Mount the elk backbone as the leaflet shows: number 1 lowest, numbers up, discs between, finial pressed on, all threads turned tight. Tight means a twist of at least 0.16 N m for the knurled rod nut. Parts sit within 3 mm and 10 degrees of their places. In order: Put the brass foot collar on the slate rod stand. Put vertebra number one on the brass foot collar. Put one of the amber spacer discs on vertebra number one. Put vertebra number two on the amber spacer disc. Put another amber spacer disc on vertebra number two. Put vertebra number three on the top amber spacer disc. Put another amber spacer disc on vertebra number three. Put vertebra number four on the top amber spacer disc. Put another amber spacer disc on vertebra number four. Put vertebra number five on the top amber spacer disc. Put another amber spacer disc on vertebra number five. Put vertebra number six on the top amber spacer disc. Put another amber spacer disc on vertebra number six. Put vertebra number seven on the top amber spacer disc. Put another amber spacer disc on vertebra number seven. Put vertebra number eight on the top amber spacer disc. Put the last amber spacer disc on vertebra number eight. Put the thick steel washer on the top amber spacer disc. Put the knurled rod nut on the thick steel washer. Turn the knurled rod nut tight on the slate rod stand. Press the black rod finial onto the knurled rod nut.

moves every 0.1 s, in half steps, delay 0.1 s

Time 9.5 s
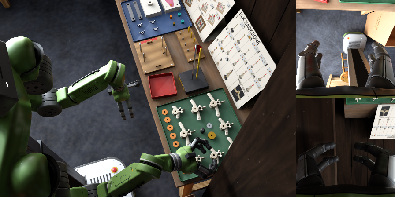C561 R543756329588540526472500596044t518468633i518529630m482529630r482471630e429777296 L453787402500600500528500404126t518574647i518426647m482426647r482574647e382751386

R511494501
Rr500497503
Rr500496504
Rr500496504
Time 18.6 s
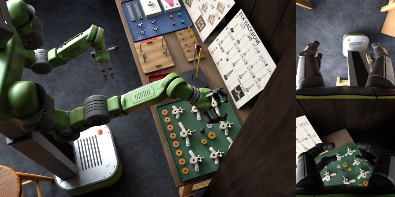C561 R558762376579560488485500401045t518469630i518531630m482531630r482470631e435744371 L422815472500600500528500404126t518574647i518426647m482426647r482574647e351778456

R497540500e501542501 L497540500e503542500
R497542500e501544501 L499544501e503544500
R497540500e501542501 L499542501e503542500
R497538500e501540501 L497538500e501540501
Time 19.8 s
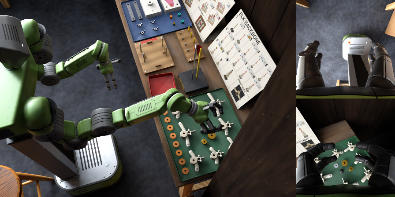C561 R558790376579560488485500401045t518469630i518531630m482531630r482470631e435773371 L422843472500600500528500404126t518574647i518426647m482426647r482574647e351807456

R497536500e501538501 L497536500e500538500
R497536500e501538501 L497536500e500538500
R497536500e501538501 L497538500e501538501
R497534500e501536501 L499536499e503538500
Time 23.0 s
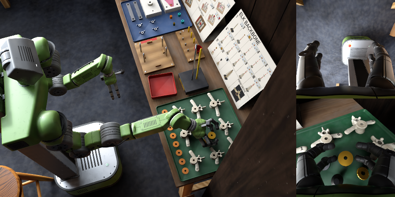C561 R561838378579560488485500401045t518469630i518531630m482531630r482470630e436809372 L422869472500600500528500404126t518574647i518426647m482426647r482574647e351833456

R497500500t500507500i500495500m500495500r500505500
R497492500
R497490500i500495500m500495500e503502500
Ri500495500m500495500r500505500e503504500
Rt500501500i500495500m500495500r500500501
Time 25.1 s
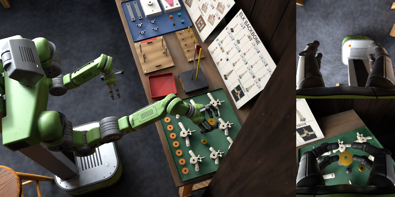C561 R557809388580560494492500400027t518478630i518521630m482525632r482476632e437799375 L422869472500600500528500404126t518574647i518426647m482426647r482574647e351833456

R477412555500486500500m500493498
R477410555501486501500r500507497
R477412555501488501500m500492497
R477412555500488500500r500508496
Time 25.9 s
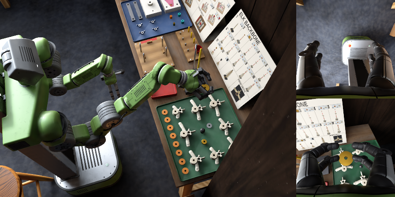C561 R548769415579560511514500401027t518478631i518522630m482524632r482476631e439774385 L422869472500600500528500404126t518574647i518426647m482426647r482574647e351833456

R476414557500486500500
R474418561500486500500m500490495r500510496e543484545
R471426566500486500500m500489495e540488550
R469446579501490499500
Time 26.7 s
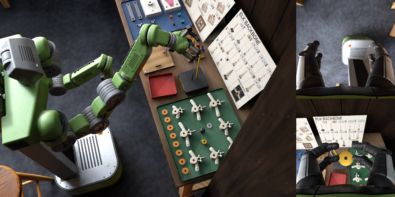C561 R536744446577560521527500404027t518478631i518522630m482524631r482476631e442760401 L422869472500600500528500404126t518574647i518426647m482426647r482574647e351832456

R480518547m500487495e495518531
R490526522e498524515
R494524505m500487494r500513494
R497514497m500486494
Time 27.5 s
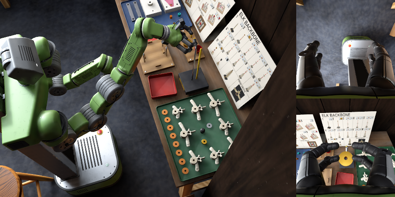C561 R532750458577560522527500404027t518478631i518522630m482524631r482476631e440766408 L422869472500600500528500404126t518574647i518426647m482426647r482574647e351832456

Rm500485493r500515494
R499498496
Rm500484493r500515493
R499498496
Rr500516493
hold
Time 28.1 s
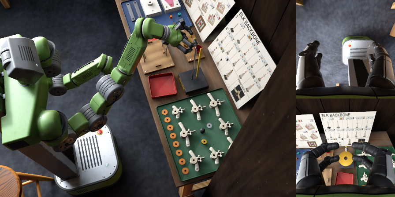C561 R532750457577560522527500404027t518478631i518522630m482524631r482476631e441766408 L422869472500600500528500404126t518574647i518426647m482426647r482574647e351832456

Rm500483492
R504496499r500517493
R520496501
R532498503m500482492
R538498506
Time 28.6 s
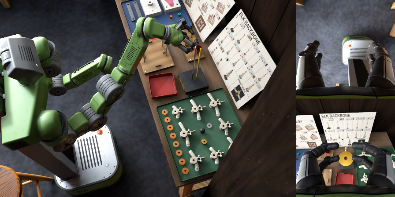C561 R535750458577560522527500404027t518478631i518522630m482523631r482477631e442763408 L422869472500600500528500404126t518574647i518426647m482426647r482574647e351832456

R534502505r500518492
R521506503m500482491
R508508500
Rm500481491
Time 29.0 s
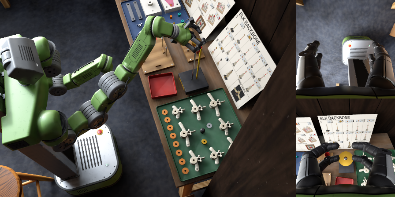C561 R542752459577560521527500404027t518478631i518522630m482523631r482477631e445761408 L422869472500600500528500404126t518574647i518426647m482426647r482574647e351832456

Rr500519492
hold
Rr500519491
R499500499
R499506499m500480490r500520491
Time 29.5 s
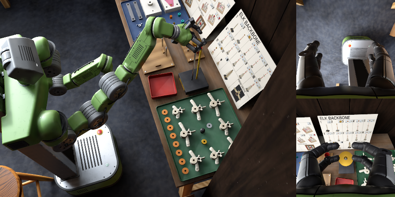C561 R542752459577560522527500404027t518478631i518522630m482523631r482477631e445761408 L422869472500600500528500404126t518574647i518426647m482426647r482574647e351832456

R499510499
R497510497
R497504497
R497502497r500520490
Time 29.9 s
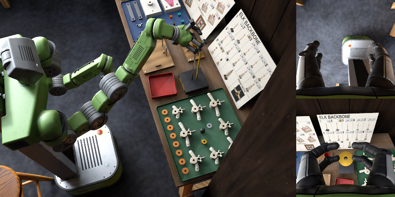C561 R542754460577560522527500404027t518478631i518522630m482523631r482477631e445763408 L422869472500600500528500404126t518574647i518426647m482426647r482574647e351832456

Rm500479489
Rr500521490
hold
R497508497
R497530497
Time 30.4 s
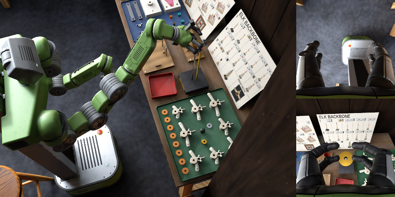C561 R542755459577560522527500404027t518478631i518522630m482523631r482477631e445764408 L422869472500600500528500404126t518574647i518426647m482426647r482574647e351832456

R499556499m500478489
R500578497r500522489
R500594497
R497600497m500478488
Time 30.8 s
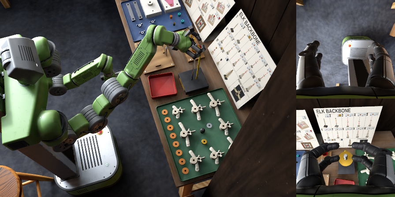C561 R542769459577560522527500404027t518478631i518522630m482523631r482477631e444779408 L422869472500600500528500404126t518574647i518426647m482426647r482574647e351832456

R497600497
R499602499m500477488
R499602499e489578491
R499602499
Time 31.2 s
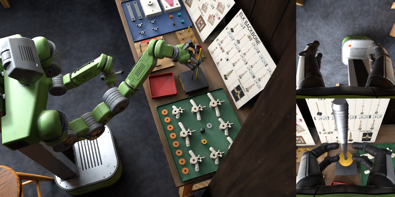C561 R542792459577560522527500404027t518478631i518522630m482523631r482477631e442798406 L422869472500600500528500404126t518574647i518426647m482426647r482574647e351832456

R499600499r500523488
R497600497m500477487
R496598498
R497588497
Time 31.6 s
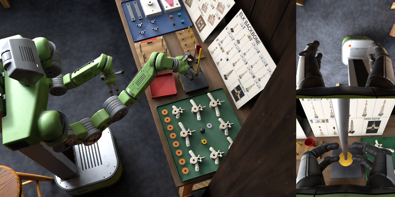C561 R542814459577560522527500404027t518478631i518522630m482523631r482477631e438812403 L422869472500600500528500404126t518574647i518426647m482426647r482574647e351833456

R499572499m500476487
R499550499r500524488
R497526497t500494500i500506500m500482488r500518489
R497510497t500491500i500509500m500486489r500514490
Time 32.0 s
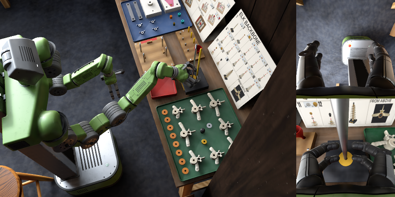C561 R542829459577560522527500404027t518478631i518522630m482523631r482477631e436818401 L422869472500600500528500404126t518574647i518426647m482426647r482574647e351833456

R499502499m500487490r500512491
Rm500489491r500511492
R496498498m500490493r500510493
Rm500491494r500510494
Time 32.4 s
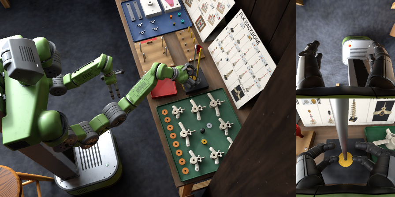C561 R542830459577560522527500404044t518470631i518530630m482523628r482476628e436819401 L422869472500600500528500404126t518574647i518426647m482426647r482574647e351833456

Rm500492496r500509495
Rm500494497r500508496
Rm500495498r500506497
Rm500496499r500505498
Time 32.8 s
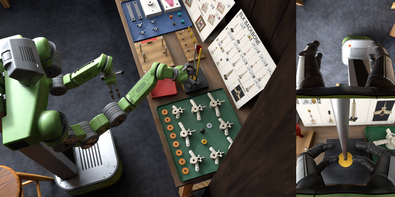C561 R542830459577560522527500404045t518469631i518530630m482523627r482476628e436819401 L422869472500600500528500404126t518574647i518426647m482426647r482574647e351833456

Rm500497499r500504499
Rm500498500r500503499
Rm500499500r500502500
Rm500501501r500502500
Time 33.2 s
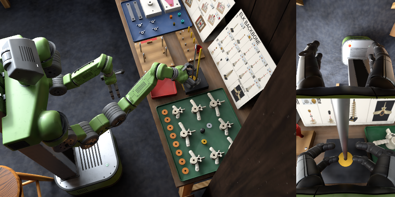C561 R542830459577560522527500404045t518469631i518530630m482524628r482475628e436819401 L422869472500600500528500404126t518574647i518426647m482426647r482574647e351833456

Rm500502501r500501500
Rm500502501r500500501
R495498497m500503501r500499501
R476494492m500503501r500498501
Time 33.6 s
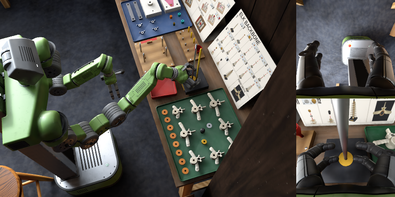C561 R542829459577560522527500404045t518469631i518530630m482526629r482475629e436819401 L422869472500600500528500404126t518574647i518426647m482426647r482574647e351833456

R457490482m500504501r500497501
R447486464r500496501
R453486445
R482488420
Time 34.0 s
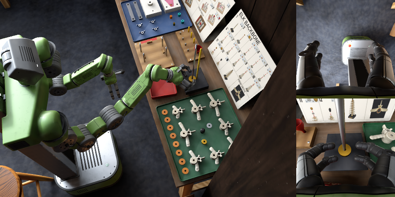C561 R534828455577560522527500404045t518469631i518530630m482530630r482472630e431823398 L422869472500600500528500404126t518574647i518426647m482426647r482574647e351833456

R508492401499500501500
R520494393r500499500
R524494392
R535494401
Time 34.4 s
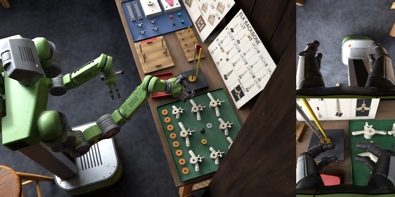C561 R533826436577560522528500404045t518469631i518530630m482530630r482470631e428827388 L422869472500600500528500404126t518574647i518426647m482426647r482574647e351833456

R551494416
R576496450
R594498485500502500500
R596500511
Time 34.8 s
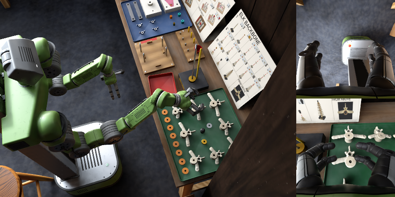C561 R548825419577560522527500404045t518469631i518530630m482530630r482470631e439822382 L422869472500600500528500404126t518574647i518426647m482426647r482574647e351833456

R585498520
R563496519
R539496513
R515498508
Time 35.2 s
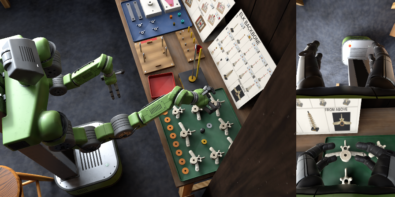C561 R565826422576561521527500404045t518469631i518530630m482530630r482470631e449813385 L422869472500600500528500404126t518574647i518426647m482426647r482574647e351833456

R503498503501502499500
hold
hold
hold
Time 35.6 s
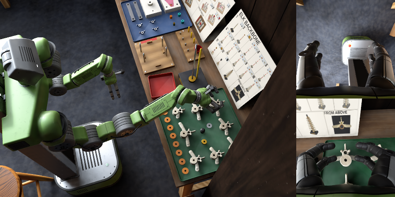C561 R567826422577560521526500403045t518469631i518530630m482530630r482470631e450813385 L422869472500600500528500404126t518574647i518426647m482426647r482574647e351833456

hold
R497498503
R498498504
hold
hold
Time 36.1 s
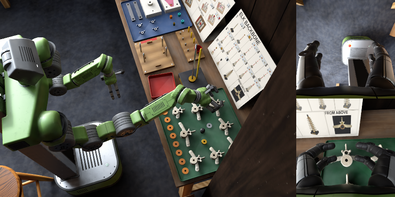C561 R567826423577560521526500403045t518469631i518530630m482530630r482470631e450813385 L422869472500600500528500404126t518574647i518426647m482426647r482574647e351833456

R499502499
R497512497500498500500
R497524494500496500500
R497530494
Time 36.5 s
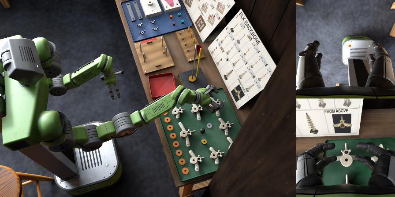C561 R567828423577560522527500404045t518469631i518530630m482530630r482470631e449813385 L422869472500600500528500404126t518574647i518426647m482426647r482574647e351833456

R497528497t500504500i500497500m500497500r500503500
R499516499t500506500i500492500m500492500r500508500
R497506500i500493500m500495500r500505500
Rt500504500m500495500r500505500
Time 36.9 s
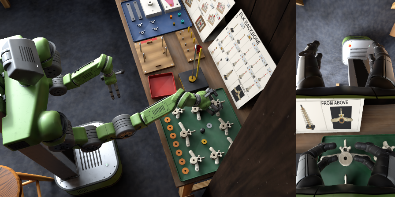C561 R567833422577560522528500404034t518474631i518525630m482525630r482475631e449816384 L422869472500600500528500404126t518574647i518426647m482426647r482574647e351833456

Ri500495500m500495500r500505500
Rm500500501
Rt500502500m500501500r500500499
Rt500501500i500500501m500499499r500501499
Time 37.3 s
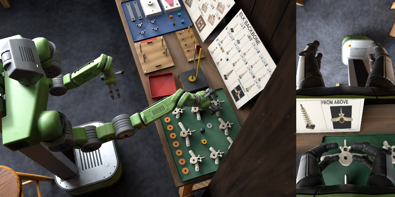C561 R566833422577560522528500404028t518477631i518521630m482525631r482476631e448816384 L422869472500600500528500404126t518574647i518426647m482426647r482574647e351833456

Rt500500499i500497499m500494498r500504498
Rt500502498i500495497m500491497r500508497
R499496499i500494497
R499478499
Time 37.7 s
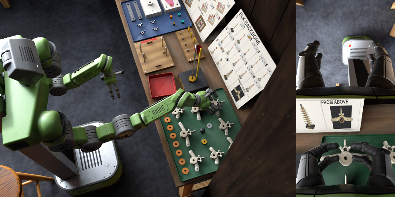C561 R567833422577560522528500404022t518479629i518517628m482524631r482477630e449816384 L422869472500600500528500404126t518574647i518426647m482426647r482574647e351833456

R497456500
R497430503
R494410505
R491396511
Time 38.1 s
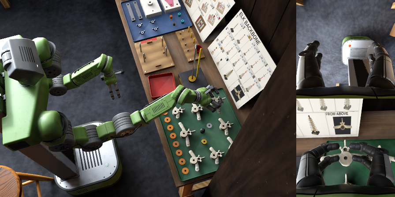C561 R566819423577560522528500404019t518479629i518515628m482524631r482477630e450809385 L422869472500600500528500404126t518574647i518426647m482426647r482574647e351833456

R488394516
R485390519
R485392519e517440519 Le503498500
R485392519
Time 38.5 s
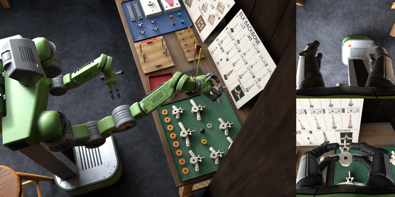C561 R564799426577560522528500404019t518479629i518515628m482524631r482477630e452799387 L422869472500600500528500404126t518574647i518426647m482426647r482574647e351833456

R485392519
R483390517
R483392517
R483392517
